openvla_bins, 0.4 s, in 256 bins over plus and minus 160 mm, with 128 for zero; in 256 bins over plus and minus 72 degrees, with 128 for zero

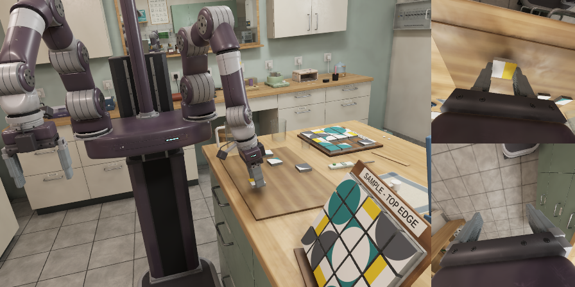R -394 76 703, 9 93 36, 97 -17 18, 94. L 132 115 979, 29 88 38, -21 -33 92, 45. Base. Camera 515, -9 -93 -35

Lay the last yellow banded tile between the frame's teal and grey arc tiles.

128 128 128 128 128 128 255 206 96 170 128 127 128 106 128 128 128
